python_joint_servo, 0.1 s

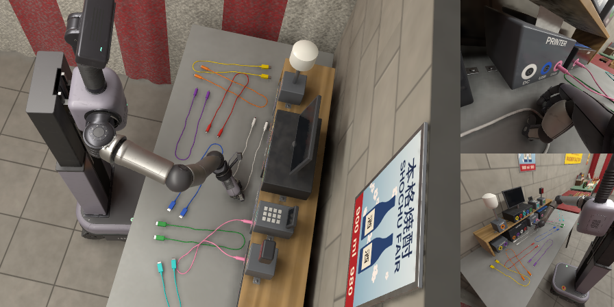R joints 87 29 45 88 40 68 -4, 566 -185 -2, 47 12 -87, 24 -97 0, 14, tips 14 21 90, 14 59 91, 5 37 62, -8 33 56. Torso joints 797. Base. Camera 386 -857 1816, 7 42 -91, 100 0 7
arm.servo_j([1.520, 0.499, 0.791, 1.528, 0.693, 1.179, -0.071])
arm.gripper.move(0.014)
arm.move_thumb(0.014, 0.021, 0.090)
arm.move_index(0.014, 0.059, 0.091)
arm.move_middle(0.005, 0.037, 0.062)
arm.move_ring(-0.008, 0.033, 0.056)
torso.move(0.797)
base.move(0.000, 0.000, 0.000)

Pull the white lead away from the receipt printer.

arm.servo_j([1.511, 0.492, 0.792, 1.514, 0.694, 1.173, -0.072])
arm.gripper.move(0.012)
arm.move_thumb(0.014, 0.024, 0.090)
arm.move_index(0.014, 0.054, 0.091)
arm.move_middle(0.005, 0.037, 0.063)
arm.move_ring(-0.008, 0.034, 0.056)
